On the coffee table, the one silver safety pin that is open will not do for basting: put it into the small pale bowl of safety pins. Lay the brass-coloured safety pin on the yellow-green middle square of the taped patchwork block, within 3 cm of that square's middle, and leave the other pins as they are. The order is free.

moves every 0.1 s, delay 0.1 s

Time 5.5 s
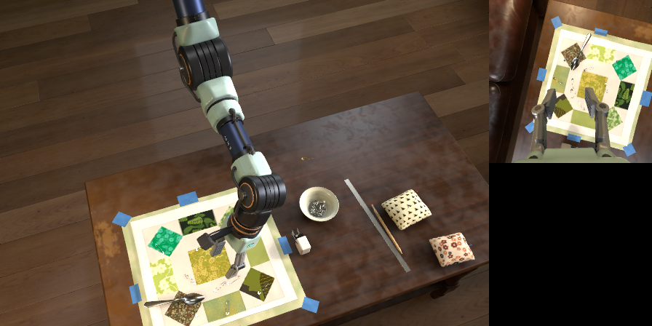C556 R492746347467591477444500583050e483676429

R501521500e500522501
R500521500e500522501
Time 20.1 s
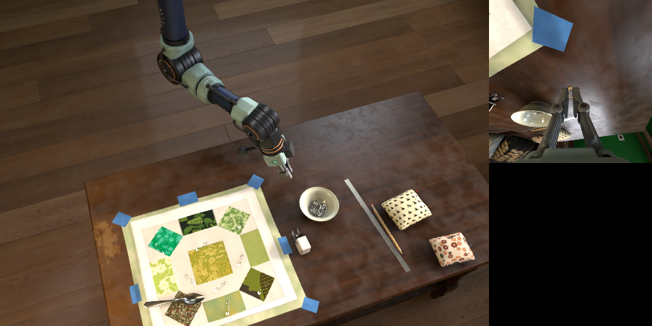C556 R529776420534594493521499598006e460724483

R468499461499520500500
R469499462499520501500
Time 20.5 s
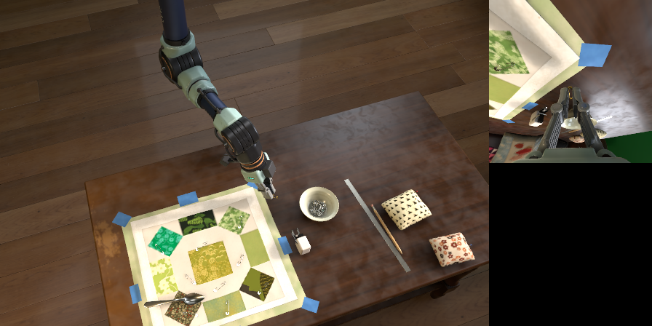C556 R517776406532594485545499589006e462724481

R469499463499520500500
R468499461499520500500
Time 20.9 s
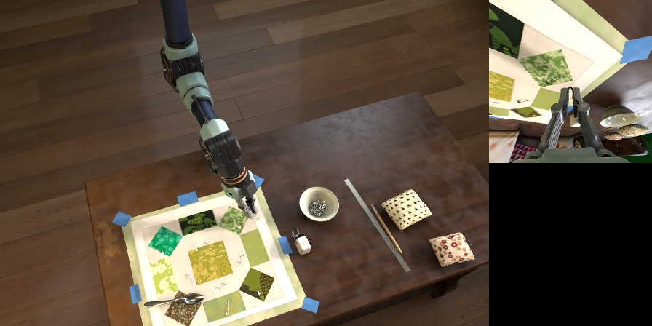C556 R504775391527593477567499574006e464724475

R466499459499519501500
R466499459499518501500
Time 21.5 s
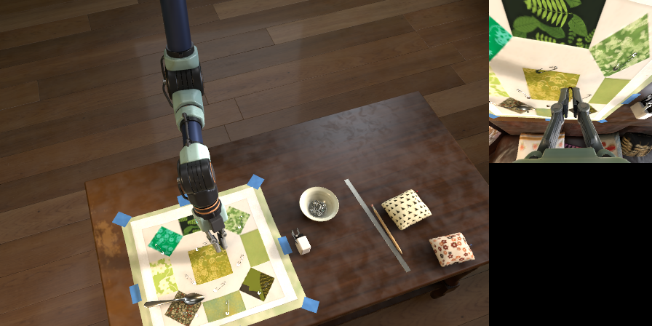C556 R484776367517594469588499547006e465722461

R492504491499503501500
R494505493
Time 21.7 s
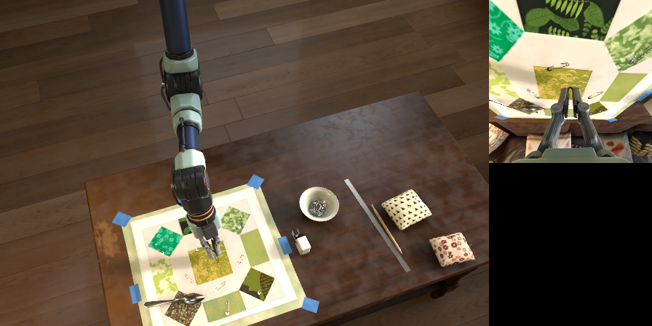C556 R483776366516594469589500545006e465721460

R494505493
R495505493500500500511
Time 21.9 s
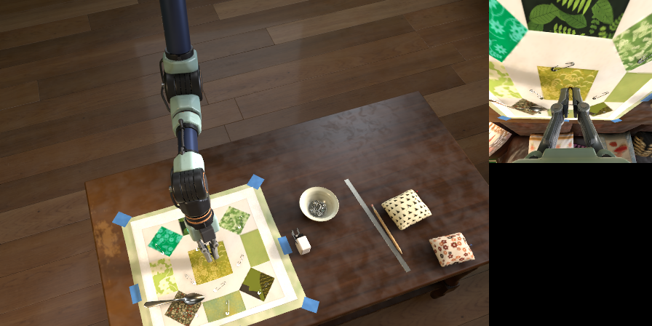C556 R481778364516594468590500544006e465721458

R497504496
hold
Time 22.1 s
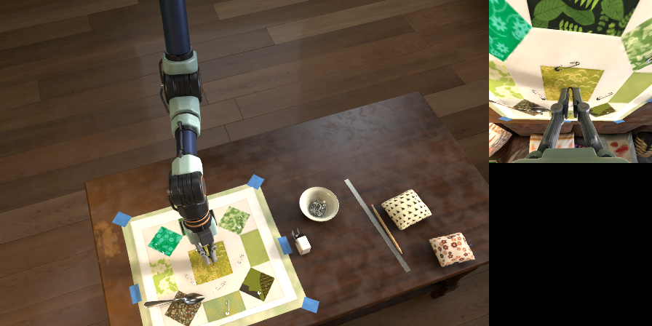C556 R481778363516593468590500544011e465721457

hold
hold
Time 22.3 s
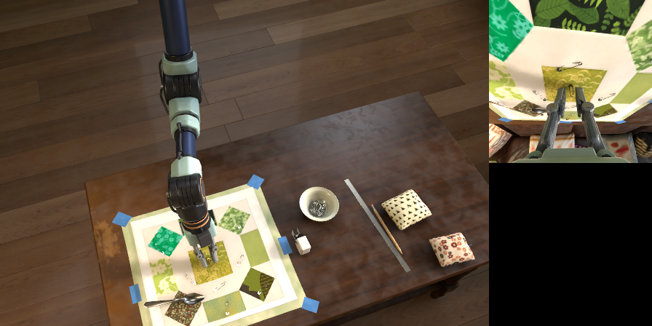C556 R481779363516594468590500544017e464721457

hold
R500490501
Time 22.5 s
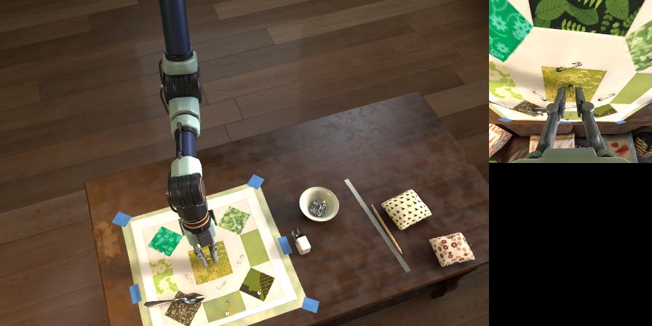C556 R481779363516594468590500544017e465721458

R499480503
R496471508
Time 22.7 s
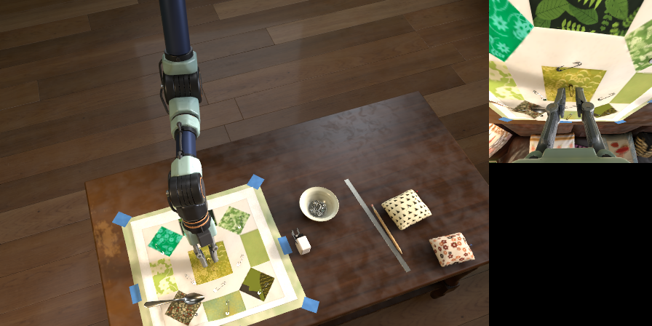C556 R481775363516593468590500544017e464721458

R492467515500500500540
R490466520500500500540
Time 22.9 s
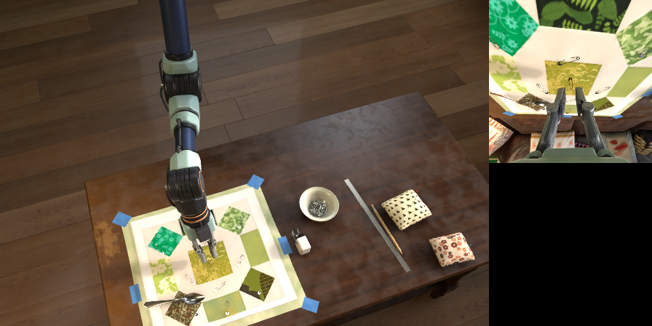C556 R480770365516593468590500544018e464722461

R489469521501500500540
R491474517
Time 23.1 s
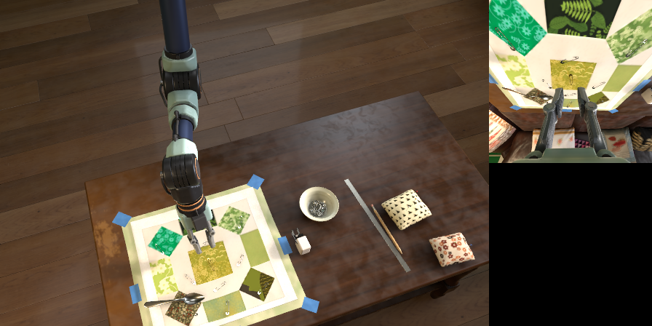C556 R477763370516593468590500544036e463722464

R493481512
R497491506
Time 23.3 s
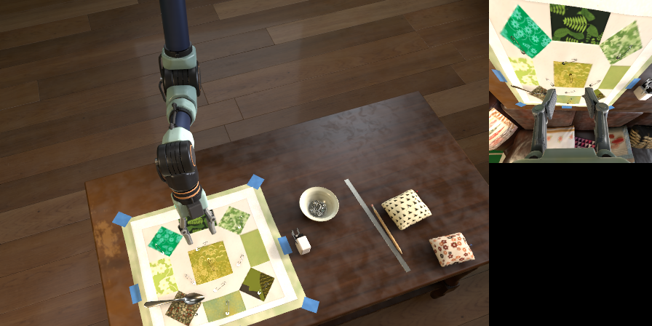C556 R476758373516593468590500544060e463723466

R499497503
hold
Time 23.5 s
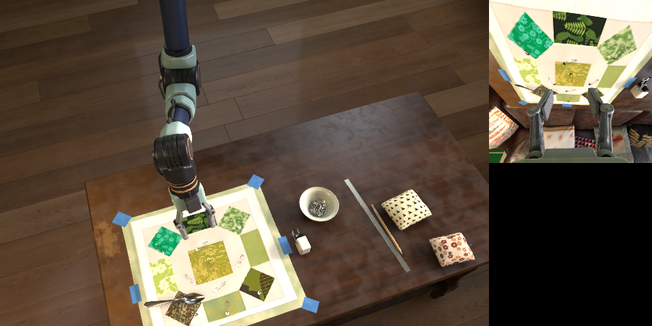C556 R475756374516594468590500544060e463723466

hold
hold
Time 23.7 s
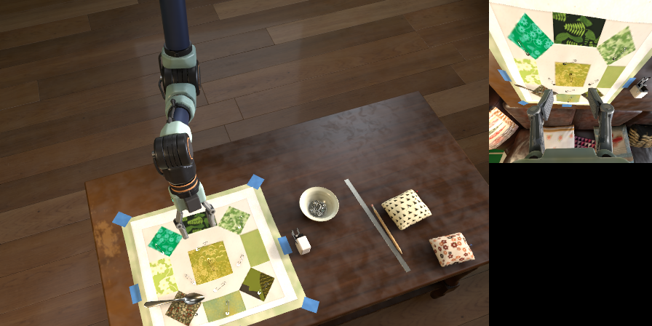C556 R475756374516594468590500544060e463723466

hold
hold
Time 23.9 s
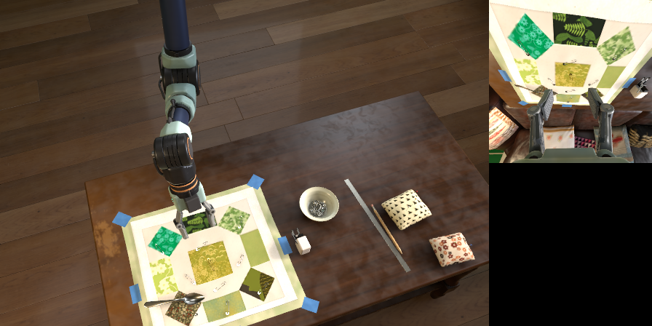C556 R475756374516594469590500544060e463723466

hold
hold
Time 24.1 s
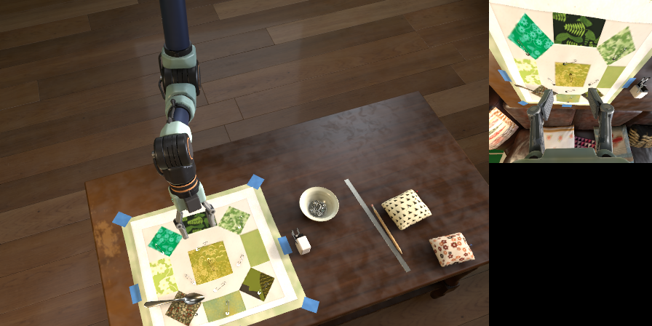C556 R475756374516594469590500544060e463723466

hold
hold
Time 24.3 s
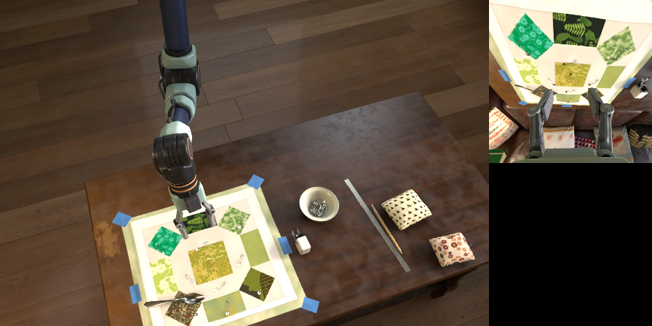C556 R475756374516594469590500544060e463723466

done
